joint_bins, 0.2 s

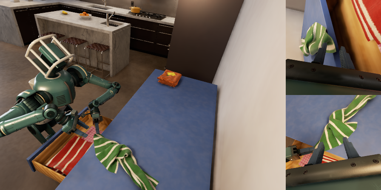R joints 134 74 -111 122 -83 60 21, 465 -241 1037, 61 35 -71, 50 -87 0, 50. L joints 68 26 -86 123 -157 56 -32, 425 -86 850, 55 -65 -52, -34 40 -85, 34. Torso joints 271. Base. Camera 930 -751 1761, -25 78 -57, 93 37 10

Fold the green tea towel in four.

128 128 128 128 128 128 128 116 128 125 127 124 127 127 128 80 128 128 128 128
